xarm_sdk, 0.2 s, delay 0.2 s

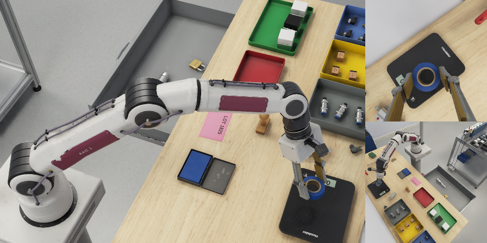R 285 -689 264, -16 -37 -91, -92 40 0, 60. Camera -525 -730 1534, 55 28 -79, 40 -92 -5
arm.set_servo_cartesian([284.6, -689.0, 264.5, 179.9, -24.0, -113.6])
arm.set_gripper_position(351)

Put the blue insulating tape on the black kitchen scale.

arm.set_servo_cartesian([268.1, -711.9, 219.3, 179.9, -24.0, -113.6])
arm.set_gripper_position(294)
